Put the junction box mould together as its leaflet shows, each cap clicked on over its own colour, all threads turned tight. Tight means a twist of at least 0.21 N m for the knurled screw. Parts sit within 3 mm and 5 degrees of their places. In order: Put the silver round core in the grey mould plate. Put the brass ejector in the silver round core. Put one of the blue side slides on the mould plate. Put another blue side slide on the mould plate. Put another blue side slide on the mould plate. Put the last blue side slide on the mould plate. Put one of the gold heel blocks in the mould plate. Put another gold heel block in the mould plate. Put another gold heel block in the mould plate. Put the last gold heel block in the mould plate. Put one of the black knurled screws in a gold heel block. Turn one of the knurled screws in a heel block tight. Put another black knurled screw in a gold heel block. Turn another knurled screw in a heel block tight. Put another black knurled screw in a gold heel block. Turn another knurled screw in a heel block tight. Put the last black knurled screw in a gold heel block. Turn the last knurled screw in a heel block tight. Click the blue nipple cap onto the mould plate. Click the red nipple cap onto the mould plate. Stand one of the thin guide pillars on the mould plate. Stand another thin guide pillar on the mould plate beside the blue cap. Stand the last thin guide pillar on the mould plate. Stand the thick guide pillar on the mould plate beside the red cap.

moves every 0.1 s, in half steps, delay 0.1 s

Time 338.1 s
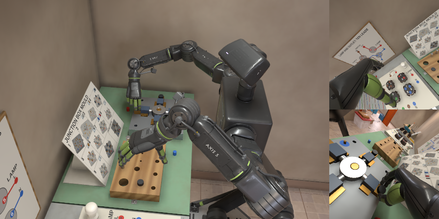C540 R474769587500600501505501400022t515528626i524564626m506564626r490541566l479539560e540701617 L493673407500600501600500491096t515512623i521394624m504394625r487393622l472396602e571666371

R503500501500502500500t501516494i498495497m499495496r500500498l500501498
R503500501500504500500t503528489i498490496m499490494r500500497l501500497
R503498501500506500500t504531487i498486495m499487494l501501497
R502496499500510500500t504531487i498485495m500486494r500500497l501501497
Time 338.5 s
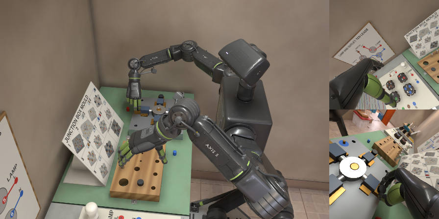C540 R474770588500600501502501400019t515530624i524565625m506565625r490540563l479539557e540701618 L493673407500600501600500491096t515512623i521394624m504394625r487393622l472396602e571666371

R502496499498526501500m500485494r500500497
R502496499499546503500l500500498
R502498499501556502500r500500497l500500498
R502498499500560500500
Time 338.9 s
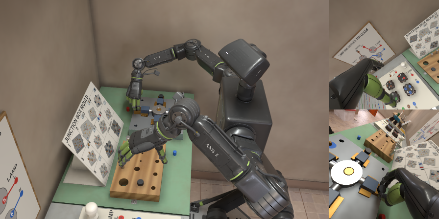C540 R474770588500600501473501404019t515530624i524565625m506565625r491540560l479540554e547700622 L493673407500600501600500491096t515512623i521394624m504394625r487393622l472396602e571666371

R502498499500562500500r499501497l500501498
R502498499498562501500
R502498499498550501500
R502496499500536500500r500501499l500501498
